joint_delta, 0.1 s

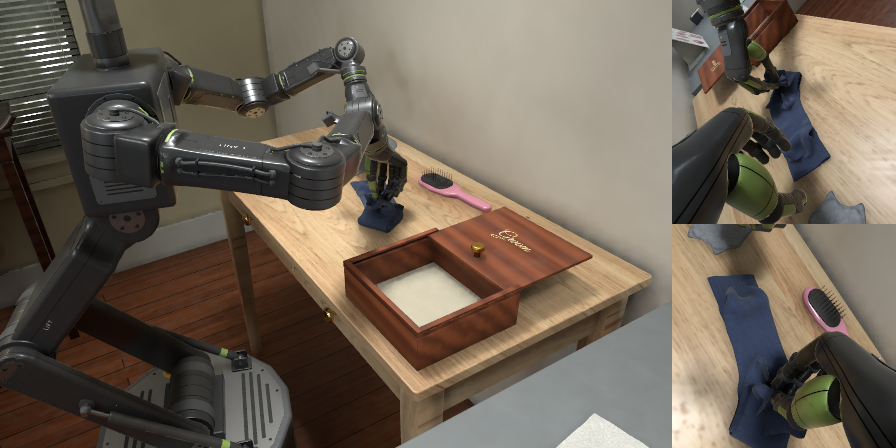R joints 80 21 -86 87 -111 66 -153, 520 2 62, -15 -12 -98, 74 64 -19, 0, tips 16 42 123, 21 56 125, 4 55 124, -13 52 122, -28 53 109. L joints 56 36 -32 77 87 -98 -58, 523 221 113, -1 0 -100, -5 100 0, 45, tips 15 -17 124, 21 -77 125, 4 -77 125, -13 -77 122, -28 -79 109. Torso joints 354. Base. Camera 252 -1089 647, 13 85 -51, 98 -18 -6

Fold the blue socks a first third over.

R489473493456506491473509t499491501i500507500m500510501r500511500l499509501 L500500500501500500501501t499501500i500500500m500500500r500500500l500500500 B500500500
